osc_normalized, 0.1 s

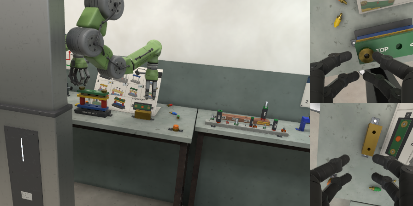R 399 -331 145, 0 1 -100, 96 27 0, 37, tips 19 -27 146, 18 26 146, -18 26 146, -18 -26 146. L 372 78 169, 0 0 -100, -24 -97 0, 33, tips 19 25 145, 18 -24 145, -18 -11 141, -18 10 141. Base. Camera -844 -605 499, 94 18 -30, 22 -97 7

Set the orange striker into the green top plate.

[-0.062, -0.151, -0.048, 0.000, 0.002, 0.082, 0.41, 0.000, 0.000, 0.000, 0.000, 0.000, 0.000, 0.000, 0.000, 0.000, 0.000, 0.000, 0.000, 0.099, 0.088, 0.035, -0.002, 0.000, 0.137, 0.46, -0.007, -0.003, 0.007, 0.000, -0.005, 0.007, 0.000, -0.021, 0.007, 0.000, 0.021, 0.007, 0.000, 0.000, 0.000]
